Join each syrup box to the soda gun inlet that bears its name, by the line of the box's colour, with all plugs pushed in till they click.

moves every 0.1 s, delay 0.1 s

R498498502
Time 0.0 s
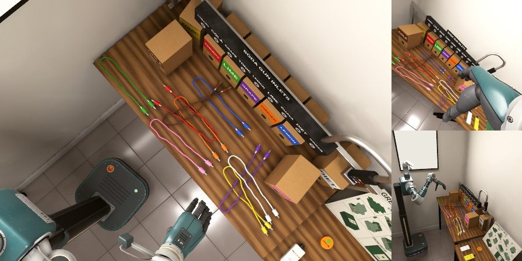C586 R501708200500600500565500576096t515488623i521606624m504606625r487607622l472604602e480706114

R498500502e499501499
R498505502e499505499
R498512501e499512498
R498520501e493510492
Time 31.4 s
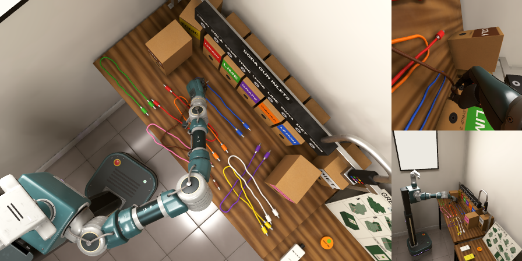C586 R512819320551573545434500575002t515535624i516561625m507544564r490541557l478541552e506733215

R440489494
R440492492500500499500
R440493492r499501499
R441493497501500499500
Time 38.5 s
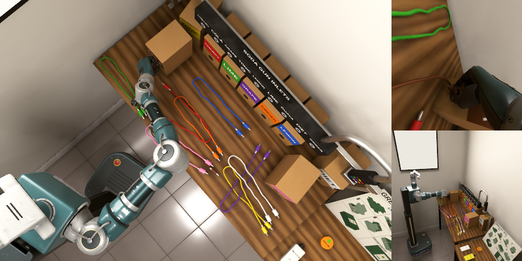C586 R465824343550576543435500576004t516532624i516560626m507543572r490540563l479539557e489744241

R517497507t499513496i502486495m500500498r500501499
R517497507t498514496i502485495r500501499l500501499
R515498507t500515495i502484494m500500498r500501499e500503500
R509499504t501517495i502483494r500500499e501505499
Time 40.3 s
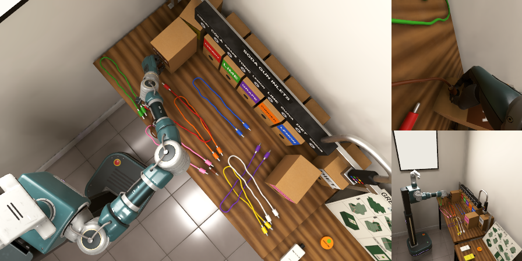C586 R470824345550575543436500576007t515530625i516561626m507544567r491541560l479540554e489745241

R492483497t500495500i499506500m500500501l500500501
R484477496i500507500m500499503r499500502l500500502
R477475496m499500505r499499503l500500503
R477479497i500502500m499500505
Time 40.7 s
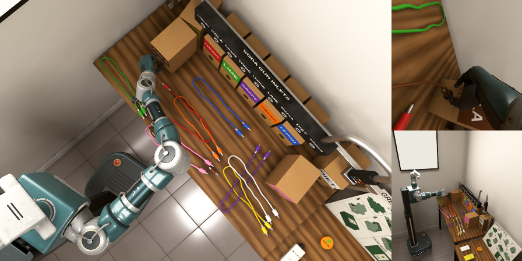C586 R465815344550575543436500576015t515525625i516567625m507543570r490540562l479540556e490739240

R482487498m500500502r500500502l500500502
R491494499m500500502r500500502l500500502
R496497499r500500502
R498499499r500500502
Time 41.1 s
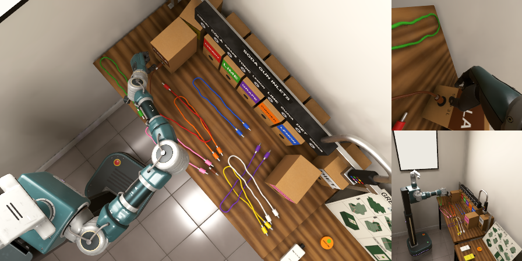C586 R461812344551575543436500576016t515525625i515568626m506543573r490540564l478540558e489737241

Rl500499501
hold
hold
Rl501500500
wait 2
R503508495501498498500t500504499i500496499
R507516490503497496500t500513497i501488497m500500499r500500498l500500499
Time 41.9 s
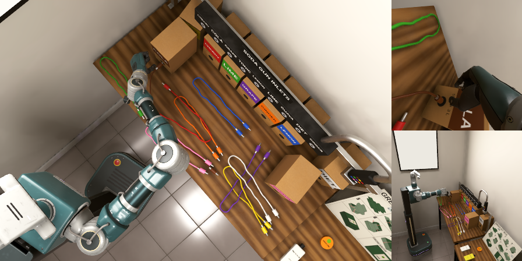C586 R460812344550575543435500576016t515525625i515568626m506543574r490540566l479539559e489737241

R510524488504496496500t500505499i500496499m500500501r500501500l500499500
R509524490504497496500t501512497i502489497m500500498r500500498l500500499
R506522495t500494502i499506502m500500501r500500501l500500501
R503517499501499499500e499513500
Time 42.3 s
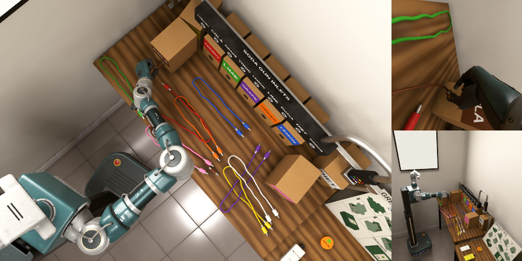C586 R465821339552570549432500573000t516536622i517558623m506543573r490540565l479539559e493746237

R500510502t499492502e498505501
Re498503502
hold
hold
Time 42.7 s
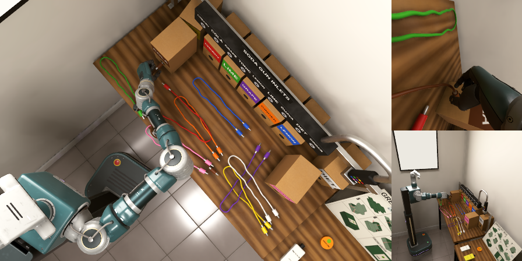C586 R465825340552570549431500573011t515528624i515566626m506543574r490540566l479539560e493749237

R499499499
hold
Rt500504500i500496500
Rt500506500i500494500
Ri500494500
Rt500505500i501494500
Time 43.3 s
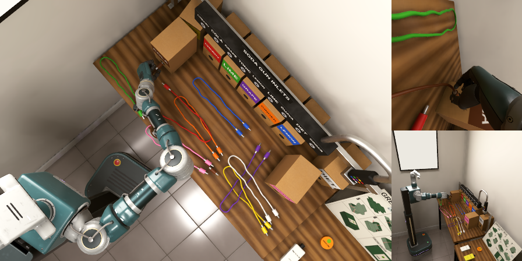C586 R465825340552570549431500573004t515533624i515561626m506543574r490540566l479539560e493749236

Rt500504500
Rt500507498i501492497m500500499r500500499l500500499
R500499500m500500497r500500498l500500498
R505498503t500510497i501491497r500500497l501500497
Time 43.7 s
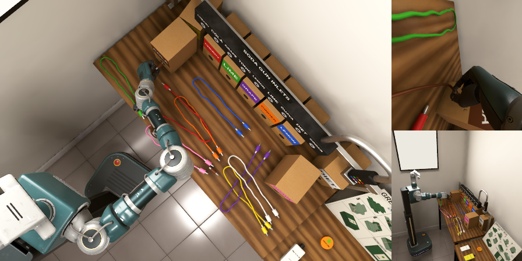C586 R465824340552570549431500573000t515535624i516557625m506543574r490540566l478539559e493749236

R510497506t501510497i502490498m500500497r500500497
R517497508t501511497i502490497m500500497r500500497l501501497
R523497511t500513496i502489496m500500497r500500497
R523496512t499514496i501488496m500500497r500501498
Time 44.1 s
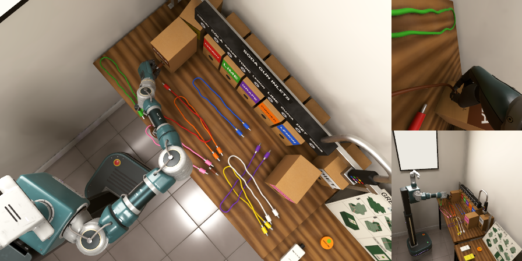C586 R467824341551570550430500572000t517536624i517556626m506543570r490540562l479540556e493748237

R521495511t499514495i501486495r500501498l500501498
R521496512t498515495i501485495m500501498
R521497512t498517494i501485494r499501498
R521498511t498519493i501485493m500501498l500500499
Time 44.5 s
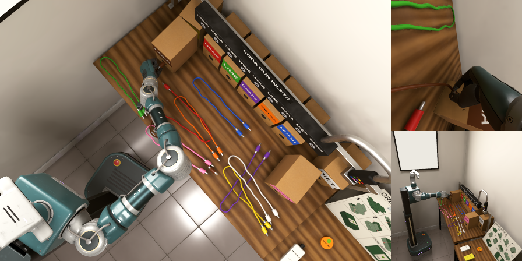C586 R468824342550571549430499571000t519534625i517554625m506544567r490541559l479541553e492747238

R520499510t499521493i502485493m500500498r500501498l500500499
Rt499520494i503487495m500500497r500501498l500500498
R514496509t500525491i503485493
Rt500526490i502484492l500501499
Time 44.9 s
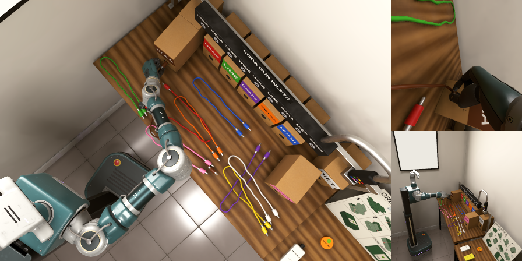C586 R471824342550571549431500572001t519532625i519552624m507544564r490542557l478541552e492747237

Rt499525491r500501499
R513497508t499524491i502485493
Rt499526491i502484493
hold
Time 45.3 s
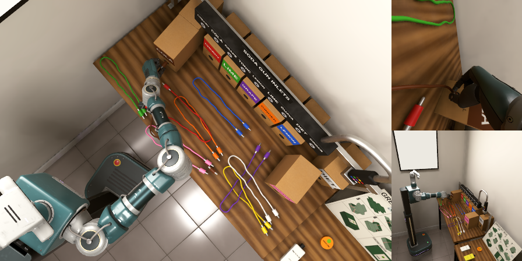C586 R470824342550571549430500572001t518532625i517552624m507544563r490543556l478542551e492747237

R515496509
R518496510t500524491i503485493m500501499
R520495510t499522492i502487494
R522495511t499521493i502489495
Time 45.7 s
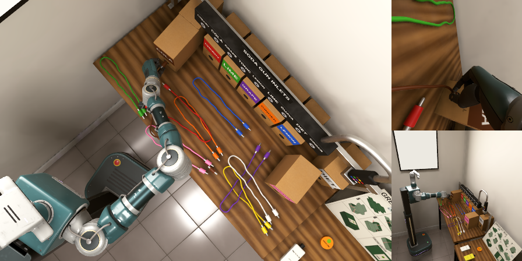C586 R470824343550571549430500571001t518532625i517552624m507545563r490543556l478542551e492747238

R523495511t499520494
Rt499523492i502486494
Rt499526490i503483492
Ri503483493
Rt498520494i502489496m500499501
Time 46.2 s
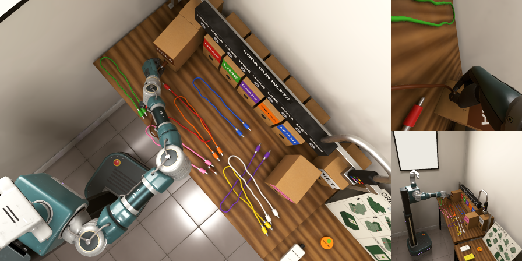C586 R470824343549572549430500571001t519532625i517552624m507545562r490543556l478542551e492747238

Rt498521493i501487495m500499502r500499501l501499501
R518497510i501487495
R506498505t497513496i500495498m500499503r500499502l501499502
R495499500t497501498i499508500m500499507r500497504l501498503
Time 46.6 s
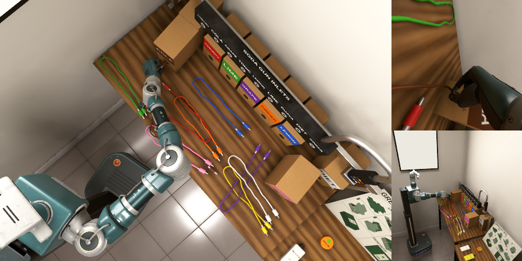C586 R470824343550571549430500571001t519532625i518552624m507544564r490542557l479541552e492747238

R493501499t496494499i497515501m500499508r500500505l500499504
R495497499t497492499i497516501r500499504
R494489498t498492500i498513501m500500504l500500502
R491481496i499504500r500500502l500500502
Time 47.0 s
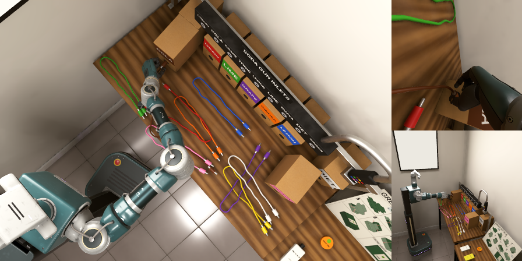C586 R470823343552570549432500573016t515525624i515569625m507543573r490540563l478540556e493748237

R485475494t500499500r500500502e500479502
R481475492t500501500i500498500r500500502l500500502
R482479494t500502500r500500502
R486487496
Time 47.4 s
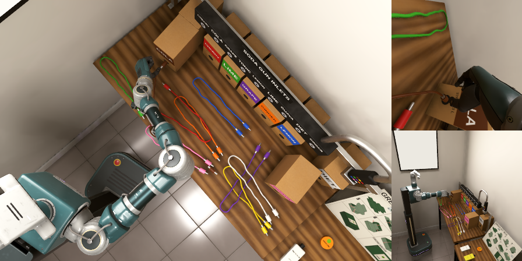C586 R463814340552570549431500573016t515525624i515569625m507543574r490540565l478540559e493740237

R492493498l501500501
hold
hold
hold
hold
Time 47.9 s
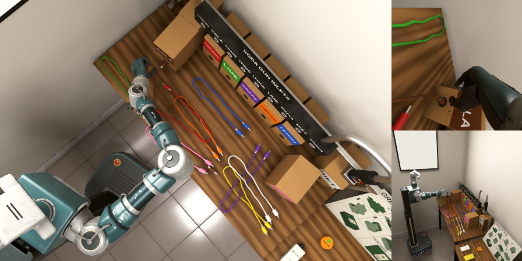C586 R461812340552570549431500573015t515525624i515569625m507543574r490541566l479540559e493739237

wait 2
R506498495500504500500
R515497489500509500500
R526498481500515500500
R534500476500518499500e513502484
R539502474500520499500e513501483
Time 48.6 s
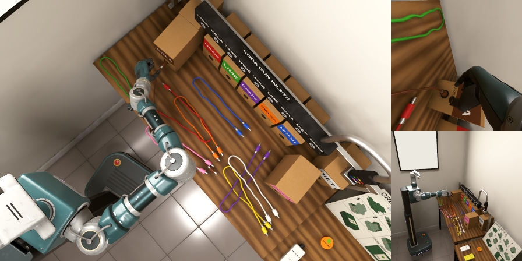C586 R467811336557570543440500580015t515525624i515569625m507543574r490541566l479540559e496740234

R540502474500520500500
R540503474500520500500
R540502474500520500500
R540503474500520499500e509503486
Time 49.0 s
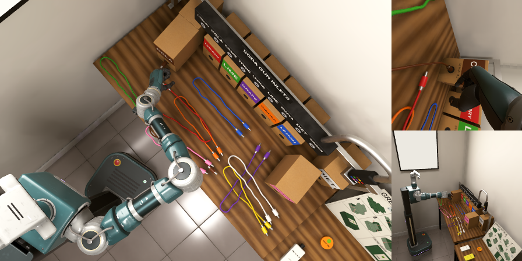C586 R484812324567570526464500593015t515525624i515569625m507543574r490541566l479540559e501741226

R540502474500520499500e507502487
R540503474500520499500e506502487
R541504473499521500500e508504487
R541502474500521500500e507502488
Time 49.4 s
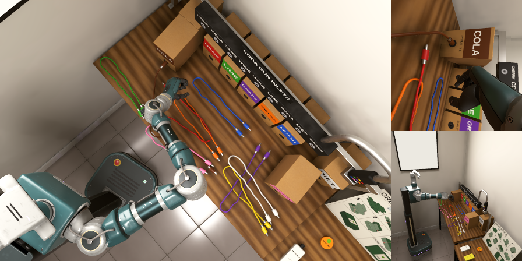C586 R501814313572570507491500600015t515525624i515569625m507543574r490541566l479540559e505742220

R541502474500520500500e506502489
R541502474500520500500e505501490
R541502474500520500500
R541502474500520499500
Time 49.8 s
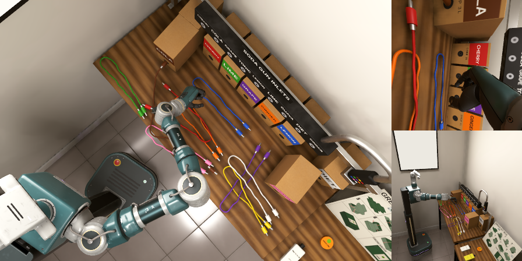C586 R519815302570570486520500598015t515525624i515569625m507543574r490541566l479540559e507742215

R541503474499520499500
R542502474500520500500
R542502474500520500500e502503495
R542503474500520500500e501503497
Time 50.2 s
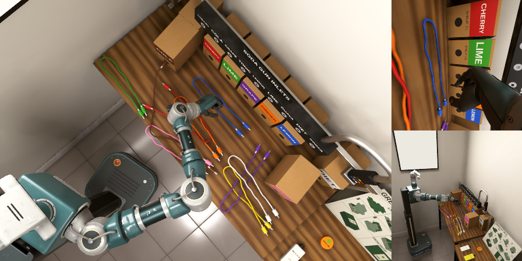C586 R538817289562570465549500587015t515525624i515569625m507543574r490541566l479540559e509745210

R543504477500520499500e499506501
R543513483500518500500e496513508
R541519492500514500500
R529521501500508500500
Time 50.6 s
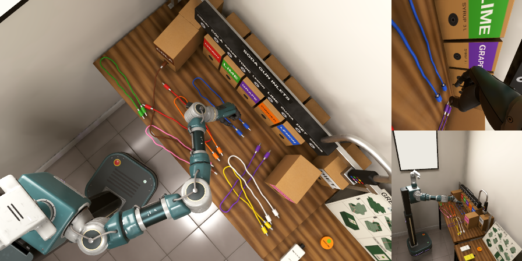C586 R553819280552570451569500573015t515525624i515569625m507543574r490541566l479540559e509747211

R517516506500503499500
R505509506
R500503503
hold
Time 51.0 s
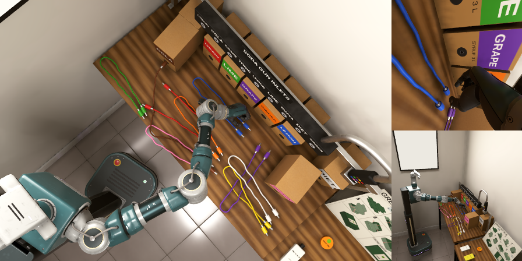C586 R562826281548569446574501567015t515525624i515569625m507543574r490541566l479540559e506753217

hold
hold
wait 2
R507507494500499500500
R514515488500498499500
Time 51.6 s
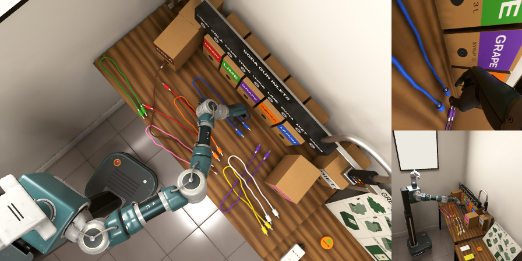C586 R562827281549570447574500568015t515525624i515569625m507543574r490541566l479540559e505754217

R514521487500498499500
R508519492500498499500
R502513497
hold
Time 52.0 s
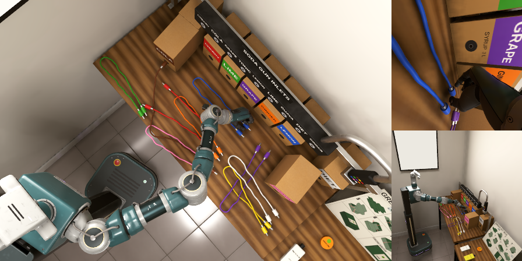C586 R567834277550569448572500569015t515525624i515569625m507543574r490541566l479540559e506757215

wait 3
Rt502500500
hold
hold
Rt501504500i500495500
hold
hold
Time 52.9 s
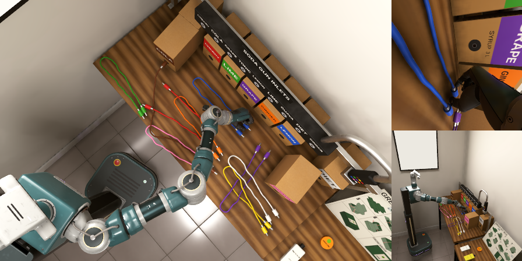C586 R568835277551569448572500570014t514526624i515567625m507543574r490541566l479540559e505758216

Rt501504500i501494500
Rt501504500i501494500
Rt501504500i501493500
Rt501504500i501492499
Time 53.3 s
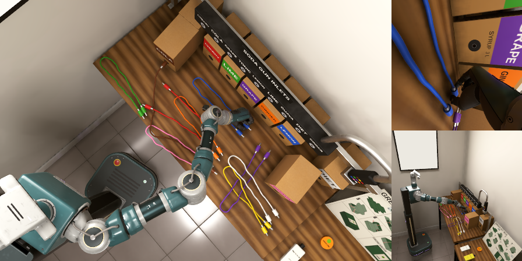C586 R568835277551569448572499570009t514530624i515564626m507543574r490541566l479540559e505758216

Rt500504500i501492499
Rt501505498i502490497
Rt502519493i504478491m500500498r500500498l500500498
Rt504531486i507467483m500500497r500500497
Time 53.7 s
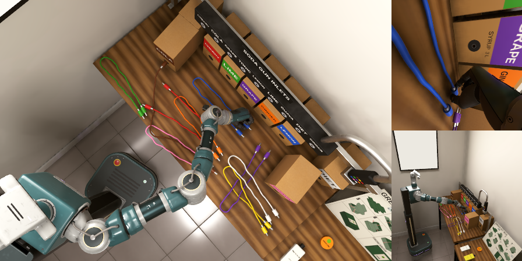C586 R568835278551569448572499570005t515532625i515561627m507543574r490541566l479540559e505758216

Rt504535484i507465481m500500497l500500497
Rm500500497r500500497
Rm500500497r500500497l501500498
R497496498i507465481m500500497l501501498
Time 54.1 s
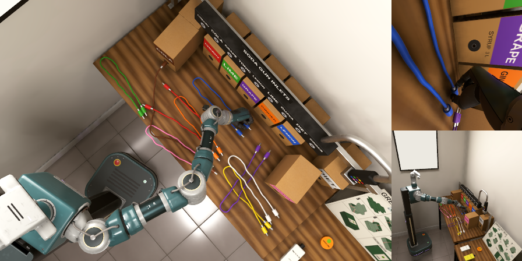C586 R568835277551569448572499570003t514533624i516559626m507543570r490541562l479540556e505758216

R495487496499499501500t505533484m500500497r500500497l500501498e504488495
R491478492499495501500t504531486i506468484m500500497l500500498
R483472485498491502500t503523491i504475489m500500497r499500497l500500498
R479476481498490502500t503515495i503483494m500500497l500501498
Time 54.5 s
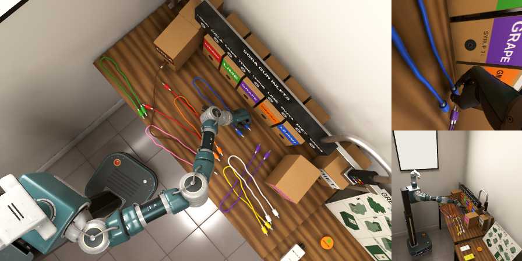C586 R566830276553569450568501573003t514533624i516559626m507544567r491541559l479540554e509751209

R482482484498492502500t503519493i503479491m500500497r500501498l500501498
R488490491498495501500t504522491i503475489m500501498
R494496496t503521492i503476490m500501498r500501499l500501498
R498498499500499500500t502516495i503482494m500501499r499501499
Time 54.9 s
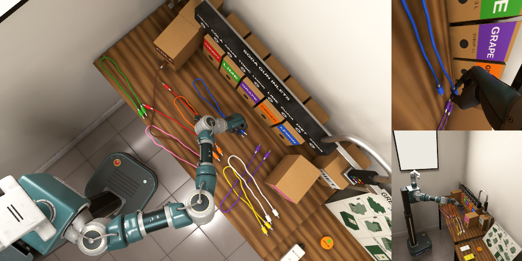C586 R560823270556569454561504579004t515533624i516560626m507544563r490541557l478541552e512747200

hold
Ri501482493r500502499
hold
R498499500
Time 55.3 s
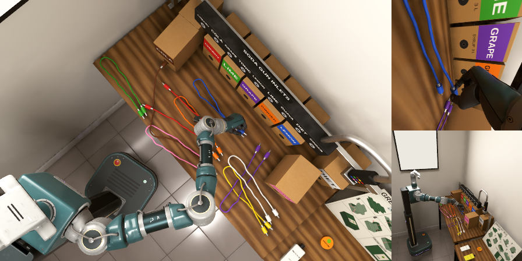C586 R560823270556569454560504580005t515532624i516560626m507545562r490542556l478542550e512747200

R497499499 B501499500
R494500498 B503498500
R492500497 B506496500
R490500496 B508494500
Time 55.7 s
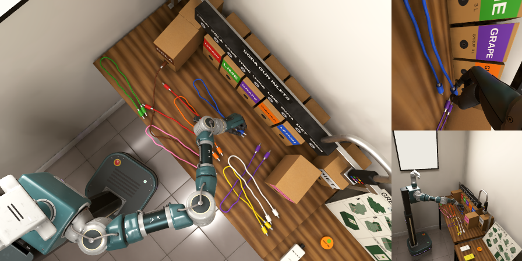C586 R559823270556569454560504580005t515532624i517559626m507545562r490543555l478542550e513747200

R489499496 B510493500
R487499495 B511492500
R485499494 B512491500
R483499494 B513491500
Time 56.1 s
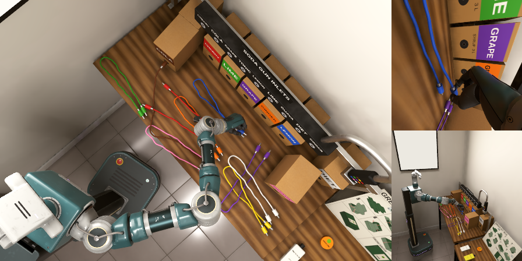C586 R560823270556569454560504580005t515532624i517559626m507545562r490543555l478542550e519747200

R483499494 B513491500
R484499494 B513491500
R484499495e500498500 B513491500
R485499494e500498501 B512491500
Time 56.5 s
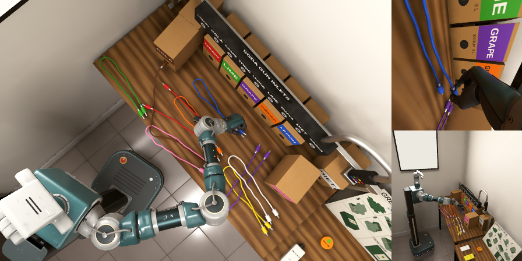C586 R560823270556569455560504580005t515532624i517559626m507545562r490543555l478542550e525746200

R486499495499500500500 B511492500
R488500495 B509494500
R491498496 B507495500
R493499498 B505497500
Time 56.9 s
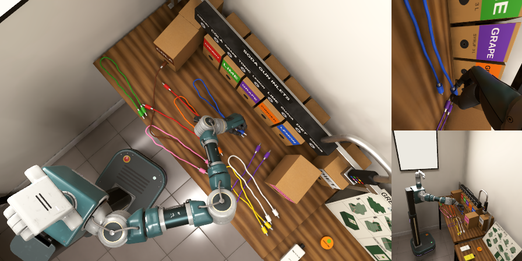C586 R560823270556569454560504580005t515532624i517559626m507545562r490543555l478542550e529746202

hold
Rt503517495i502483494l500500501
hold
R498499500
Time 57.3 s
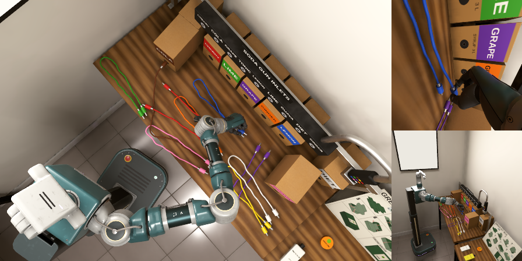C586 R560823271556569454560504580005t516532624i516559626m507545562r490543556l478542550e531746202

hold
hold
R500498499499496501500
R502497497498491501500
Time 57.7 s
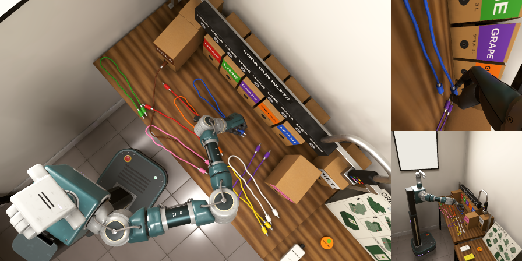C586 R560823271556569454560505580005t517533624i516560626m507545562r490544556l478542551e530746202

R504496495497486502500
R505496495496482502500
R506496495495480502500
R506496495495480502500
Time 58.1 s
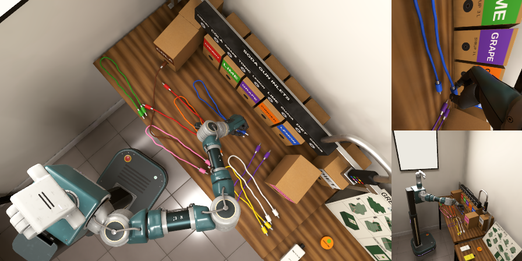C586 R562822270563568463542510590005t517533624i516560626m507545562r490544556l478542551e532744193

R506496495495480502500
R506496495495480502500t500516494
R506496495495480501500
R505496495495480501500
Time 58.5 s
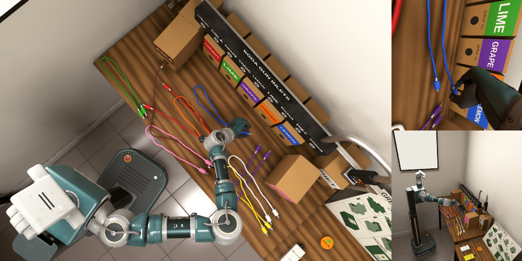C586 R565821268570568476515518597004t517533624i516560626m507545562r490544556l478542551e532741183

R505496495495480500500
R506496495495481500500
R506496495495481500500e498500481
R507495495495480499500e498503484
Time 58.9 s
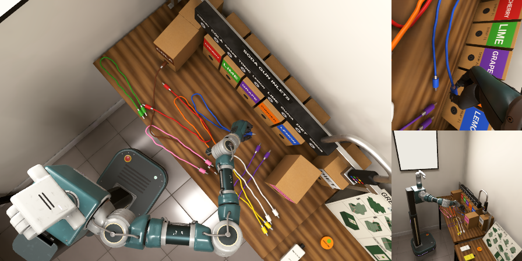C586 R568820267574567490492524597004t517533624i516560626m507545562r490544556l478542551e531740177

R507496494495480499500e497499485
R507496494495480498500e498498488
R509497494494480498500e498501489
R513498492494480498500e498500492
